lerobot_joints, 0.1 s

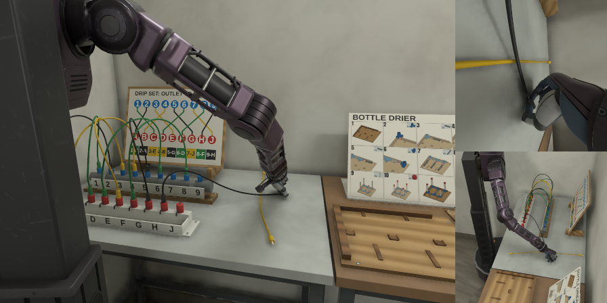R joints 8 56 -35 55 22 -6 6, 422 -554 1, 14 -54 -83, 97 25 0, 3, tips 14 28 90, 15 49 91, 6 38 53, -9 36 47, -18 35 42. Torso joints 791. Base. Camera -514 -352 420, 96 -1 -27, -1 -100 -1
{"j1.pos": 8.1, "j2.pos": 56.4, "j3.pos": -35.2, "j4.pos": 55.0, "j5.pos": 22.1, "j6.pos": -6.3, "j7.pos": 5.7, "grip.pos": 4, "thumb_x.pos": 14.4, "thumb_y.pos": 27.5, "thumb_z.pos": 90.2, "index_x.pos": 15.3, "index_y.pos": 48.5, "index_z.pos": 91.4, "middle_x.pos": 5.6, "middle_y.pos": 37.6, "middle_z.pos": 52.7, "ring_x.pos": -8.5, "ring_y.pos": 35.9, "ring_z.pos": 46.7, "little_x.pos": -18.4, "little_y.pos": 35.4, "little_z.pos": 42.5, "t1.pos": 791.5, "forward.pos": 0.0, "left.pos": 0.0, "turn_left.pos": 0.0}

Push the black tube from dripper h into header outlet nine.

{"j1.pos": 5.9, "j2.pos": 56.9, "j3.pos": -31.2, "j4.pos": 57.9, "j5.pos": 30.6, "j6.pos": -8.5, "j7.pos": -3.7, "grip.pos": 0, "thumb_x.pos": 14.8, "thumb_y.pos": 33.4, "thumb_z.pos": 88.1, "index_x.pos": 16.3, "index_y.pos": 41.5, "index_z.pos": 87.8, "middle_x.pos": 5.7, "middle_y.pos": 37.4, "middle_z.pos": 53.1, "ring_x.pos": -9.0, "ring_y.pos": 35.3, "ring_z.pos": 47.2, "little_x.pos": -17.9, "little_y.pos": 34.6, "little_z.pos": 43.2, "t1.pos": 792.2, "forward.pos": 0.0, "left.pos": 0.0, "turn_left.pos": 0.0}
